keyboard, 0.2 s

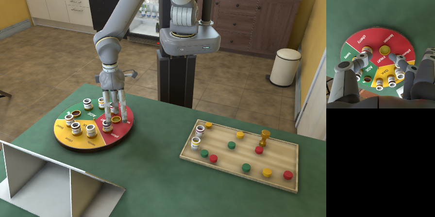R -206 669 907, 0 100 0, 18 0 -98, 46, tips 0 -36 176, 30 121 160, 0 33 178, -30 125 157. Base. Camera 769, 0 60 80, 100 1 0

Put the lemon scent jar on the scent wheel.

> d42 s21 e1 index 0 2 -2
